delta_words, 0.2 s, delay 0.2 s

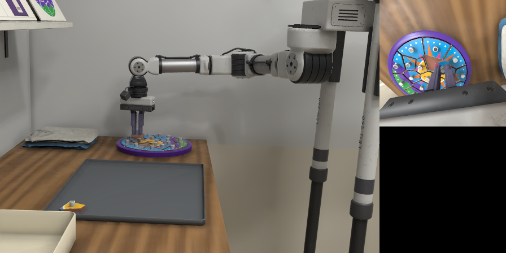R -168 373 1713, 0 100 0, -98 0 20, 11. Base. Camera 1184, 1 20 98, 100 -4 0

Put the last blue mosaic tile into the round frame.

R right 1 down 4 away 69 ccw 16 close 11
